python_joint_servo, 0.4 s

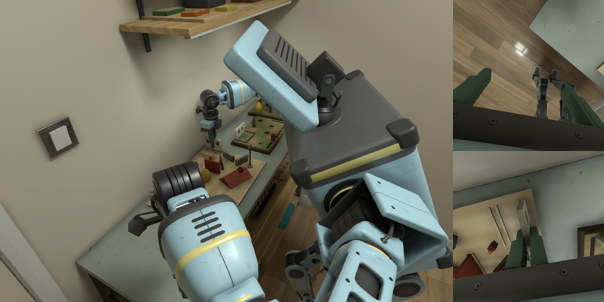R joints 112 73 -87 99 -93 87 -131, 481 -457 69, 0 -1 -100, -40 -92 1, 7. L joints 145 64 -94 120 110 -102 58, 408 301 244, -1 0 -100, 0 -100 0, 110. Torso joints 378. Base. Camera 290 624 741, 10 -82 -56, -100 -9 -4
right.servo_j([1.963, 1.281, -1.521, 1.732, -1.619, 1.520, -2.280])
right.gripper.move(0.007)
left.servo_j([2.532, 1.118, -1.633, 2.096, 1.922, -1.774, 1.008])
left.gripper.move(0.110)
torso.move(0.378)
base.move(0.000, 0.000, 0.000)

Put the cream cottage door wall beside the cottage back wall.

right.servo_j([1.992, 1.374, -1.478, 1.809, -1.591, 1.588, -2.049])
right.gripper.move(0.000)
